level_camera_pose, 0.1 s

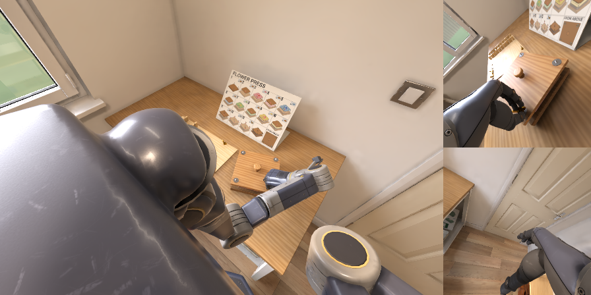R 465 452 -89, 0 100 0, 85 0 53, 96, tips 15 -12 123, 21 106 124, 4 106 125, -13 107 122, -28 104 102. L 215 697 371, 0 100 0, 78 0 -62, 7, tips 16 -33 124, 24 -55 125, 6 -55 124, -10 -43 56, -22 -41 51. Base. Head 58 50. Camera 1587, 0 77 64, 100 0 0
R616613228500600500585500553096t500500500i500500500m500500500r500500500l500500500 L554674343500600500578500438007t500500500i500500500m500500500r500500500l500500500 B500500500 E500500

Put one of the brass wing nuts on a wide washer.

L554675343500600500578500438000t501492498i499503499m500504498
